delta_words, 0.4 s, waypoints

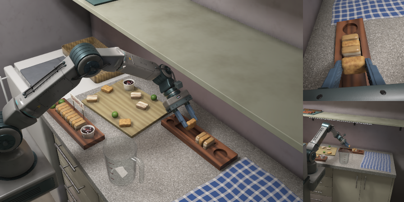R 155 897 1065, 51 62 -59, -79 7 -61, 44. Base. Camera 979, 0 60 80, 100 0 0

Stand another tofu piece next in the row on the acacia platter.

R right 23 down 20 near 16 tipnear 10 ccw 1 tipright 3 close 1
